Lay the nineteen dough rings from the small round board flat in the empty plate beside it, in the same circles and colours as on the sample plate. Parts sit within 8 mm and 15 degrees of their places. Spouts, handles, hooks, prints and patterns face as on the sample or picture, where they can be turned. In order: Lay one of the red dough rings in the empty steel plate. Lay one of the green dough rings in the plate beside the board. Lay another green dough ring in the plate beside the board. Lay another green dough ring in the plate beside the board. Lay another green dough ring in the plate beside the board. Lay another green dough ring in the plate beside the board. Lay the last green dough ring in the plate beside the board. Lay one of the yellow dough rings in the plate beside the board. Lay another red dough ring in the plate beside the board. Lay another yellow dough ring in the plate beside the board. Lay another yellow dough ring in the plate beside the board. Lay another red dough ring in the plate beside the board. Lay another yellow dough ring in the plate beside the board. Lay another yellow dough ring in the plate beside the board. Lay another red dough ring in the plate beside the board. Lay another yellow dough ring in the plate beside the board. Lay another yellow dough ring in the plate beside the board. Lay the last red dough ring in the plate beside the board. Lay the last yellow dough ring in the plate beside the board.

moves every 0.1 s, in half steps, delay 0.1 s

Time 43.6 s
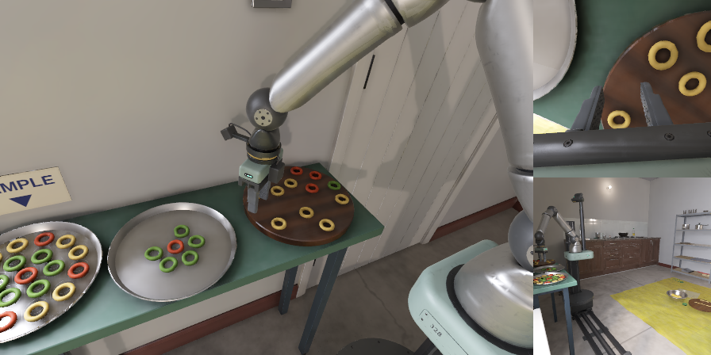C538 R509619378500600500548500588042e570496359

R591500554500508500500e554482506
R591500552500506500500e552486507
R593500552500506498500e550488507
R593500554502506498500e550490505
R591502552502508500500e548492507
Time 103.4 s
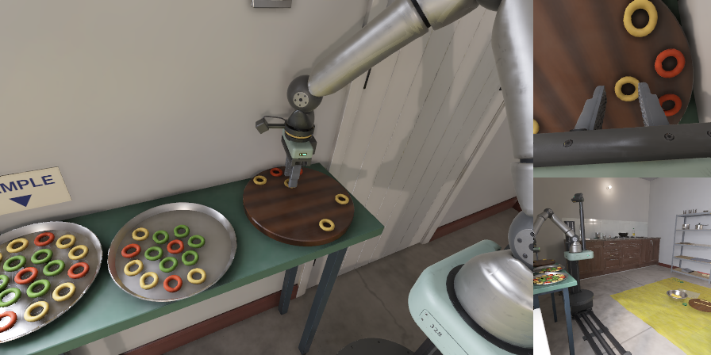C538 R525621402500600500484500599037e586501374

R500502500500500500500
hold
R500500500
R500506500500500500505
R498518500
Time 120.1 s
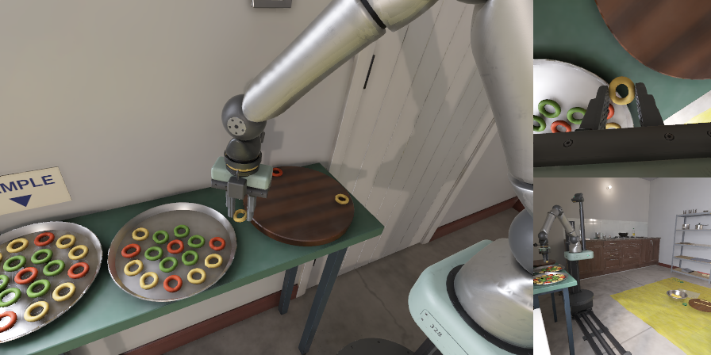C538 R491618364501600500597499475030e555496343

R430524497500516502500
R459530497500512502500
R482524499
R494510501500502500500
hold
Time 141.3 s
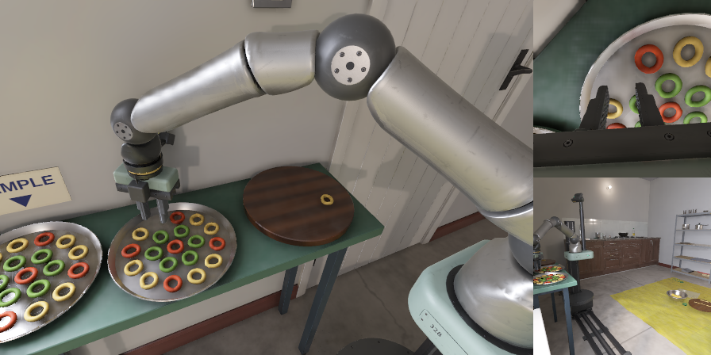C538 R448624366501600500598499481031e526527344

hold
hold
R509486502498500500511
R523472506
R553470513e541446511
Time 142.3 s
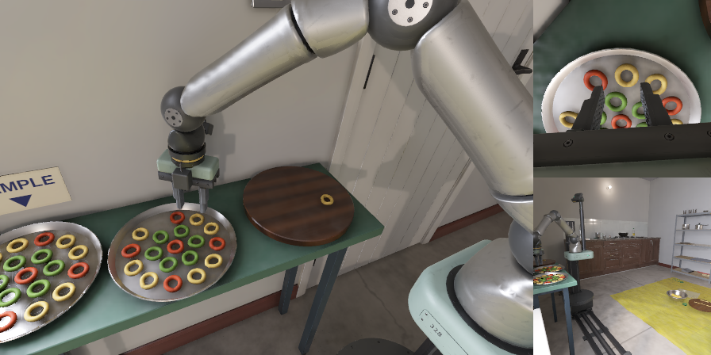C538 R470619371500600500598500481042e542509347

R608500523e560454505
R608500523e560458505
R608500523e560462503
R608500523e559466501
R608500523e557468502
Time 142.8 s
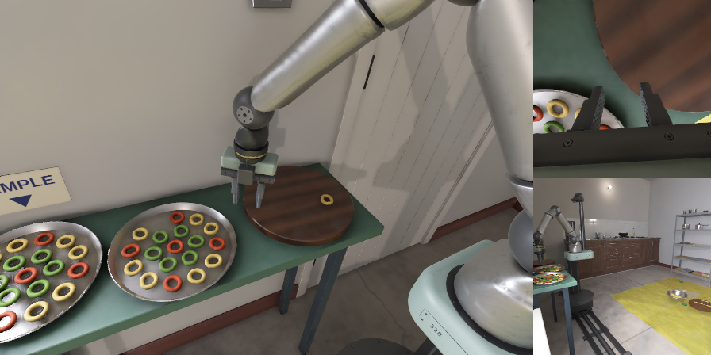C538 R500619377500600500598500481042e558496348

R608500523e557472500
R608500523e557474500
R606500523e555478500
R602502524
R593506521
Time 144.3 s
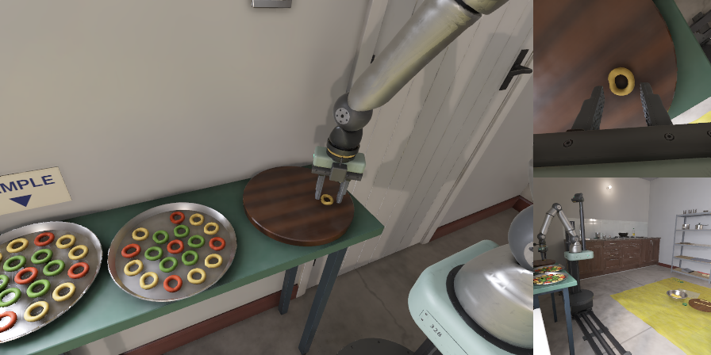C538 R547622387500600500598500481042e580488350

R500516502
R500512500
hold
hold
hold
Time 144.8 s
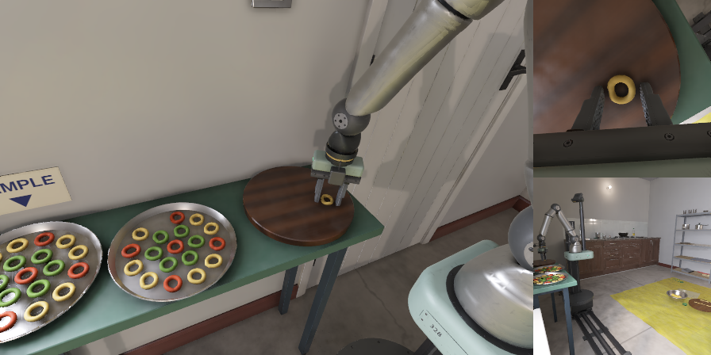C538 R547625387500600500598500481042e579489352

R500500500500500500487
hold
hold
hold
R498492500
R496476499
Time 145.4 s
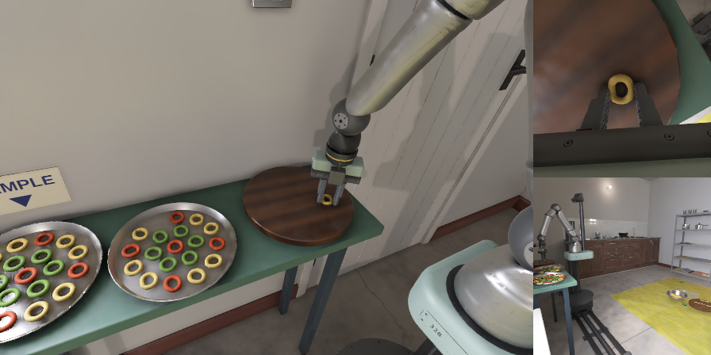C538 R547625387500600500598500481029e579489352

R477468494
R445472488
R420480484
R407490480e464512501
R400498478
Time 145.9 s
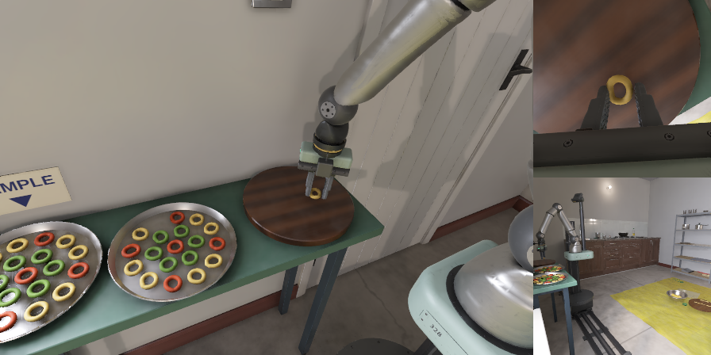C538 R536618385500600500598500481029e577488347

R400500478
R400500478
R398500478
R398500478
R400500478e450532503
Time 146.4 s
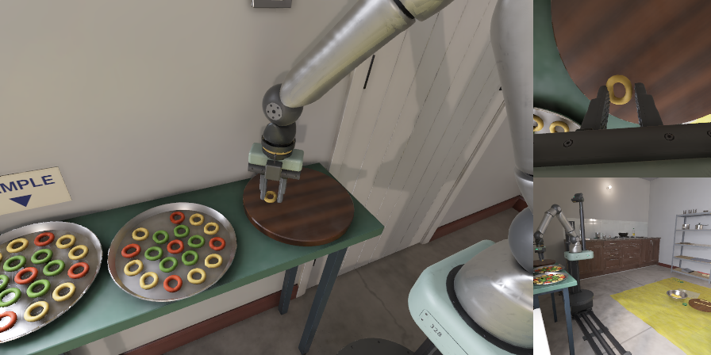C538 R508618379500600500598500481029e563494348

R401500480
R401500480
R400500478
R400500478
R400502478
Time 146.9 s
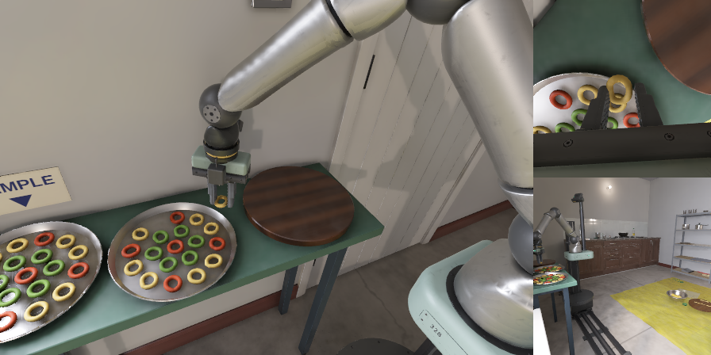C538 R480618373501600500598500481029e547504347

R400504478
R403508479e445560498
R409514480
R430524486
R457532490
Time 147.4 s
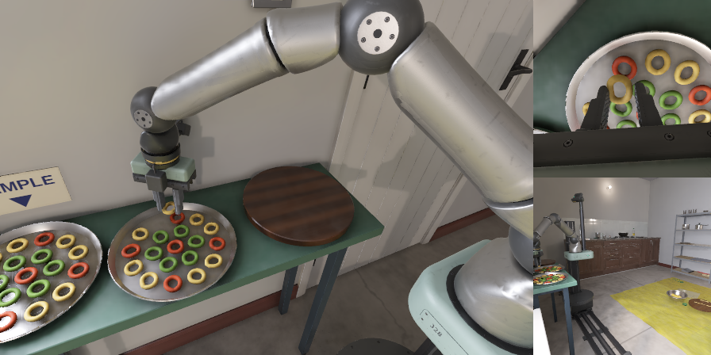C538 R454619368501600500598499481029e531520345

R481524497
R494510499
hold
hold
hold
R502518502
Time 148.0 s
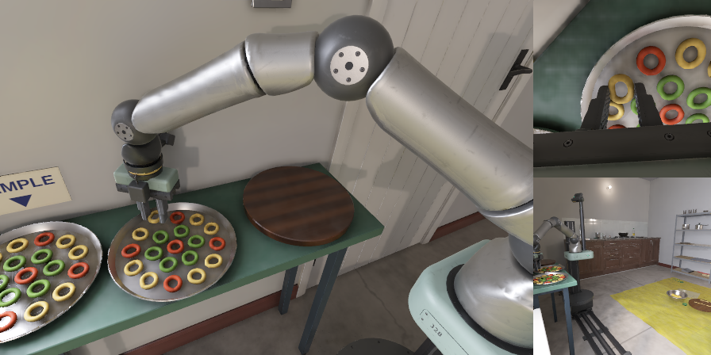C538 R448624366500600500598500481029e527527345

R502532502
R500524500
hold
hold
hold
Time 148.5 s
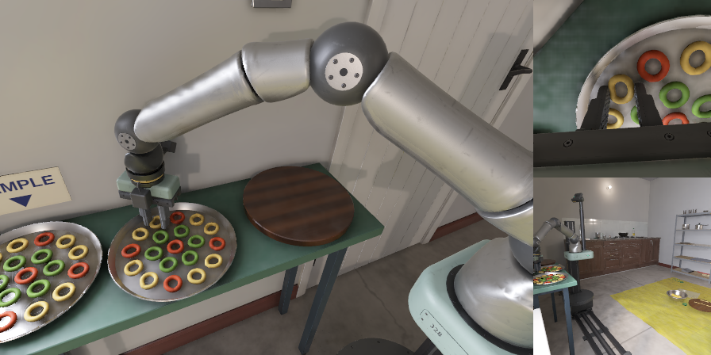C538 R448629366500600500598500481029e526529345

R500500500500500500509
hold
hold
hold
R500498500
R500484500
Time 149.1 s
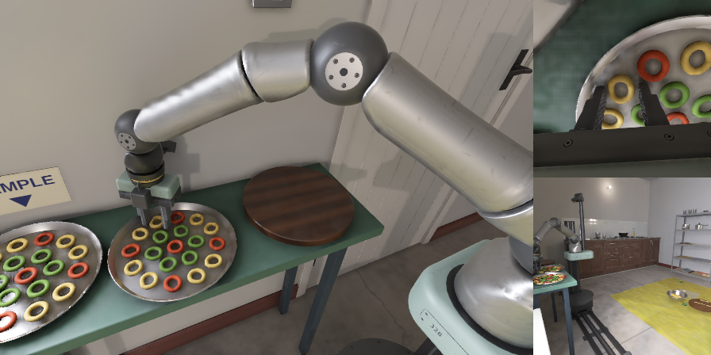C538 R448629366500600500598500481038e526529345

R500466498500498500500
R504444491500492500500
R510430478500486500500
R517424462500482500500
R523426449500480500500
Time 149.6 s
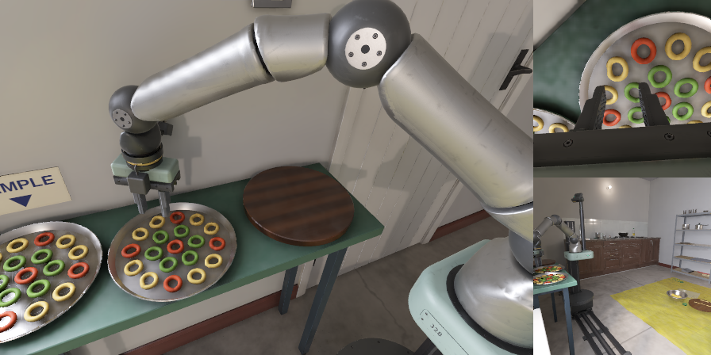C538 R450613362500600500600500491038e531519342

R528430440500478500500e539442479
R530436433500478498500
R532442431500478498500
R531446427500478500500
R532450429498478500500
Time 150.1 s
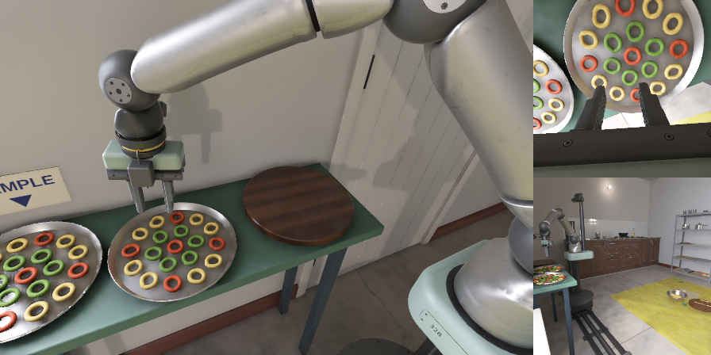C538 R457597345500600500599500510038e540506336

R530456433498480498500
R525466449500484498500
R516478465500490500500
R507490482500496500500
hold
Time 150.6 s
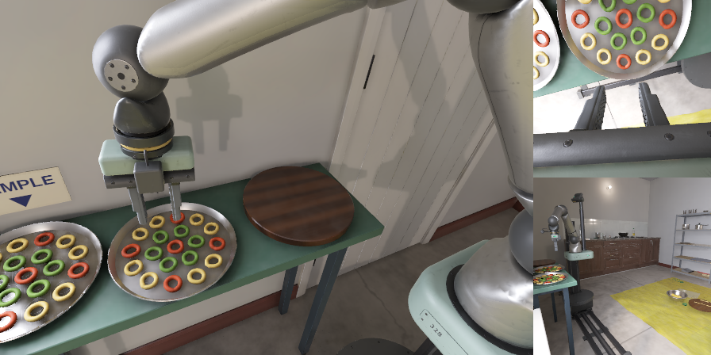C538 R464588331500600500597500524038e548497329

R500500500
hold
hold
hold
hold
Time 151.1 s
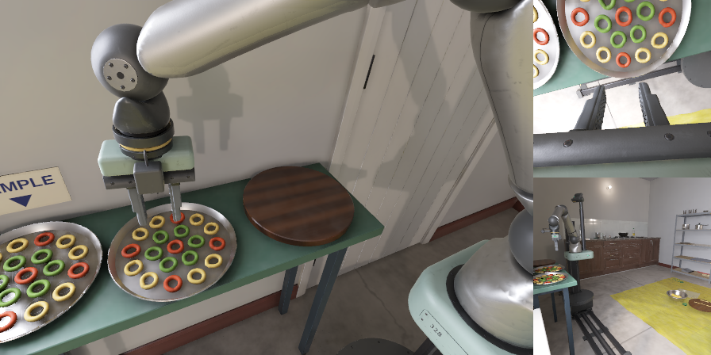C538 R464588331500600500597500524038e549497329

hold
hold
hold
hold
hold
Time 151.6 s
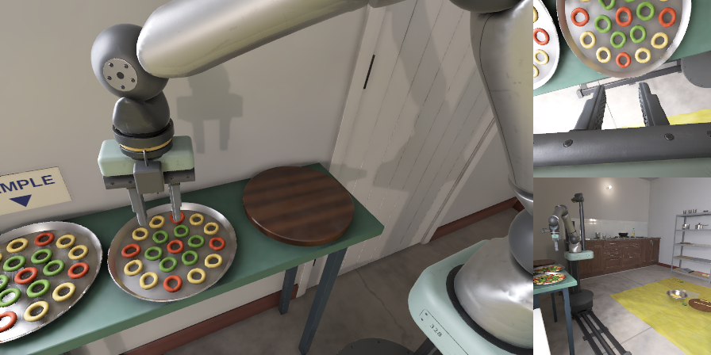C538 R464588331500600500597500524038e549497329

done
